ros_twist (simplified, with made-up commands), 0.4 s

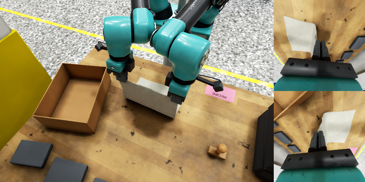R 816 -31 175, 10 -1 -99, -99 7 -11, 2. L 834 187 176, 11 -1 -99, 99 -7 11, 2. Camera 1165 209 671, -51 -27 -82, -39 92 -5

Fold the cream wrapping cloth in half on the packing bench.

right_twist: {linear: {x: -0.100, y: 0.023, z: -0.159}, angular: {x: 0.04, y: 0.27, z: -0.08}}
right_gripper: {position: 0.000}
left_twist: {linear: {x: -0.085, y: 0.020, z: -0.161}, angular: {x: 0.04, y: 0.26, z: -0.07}}
left_gripper: {position: 0.000}
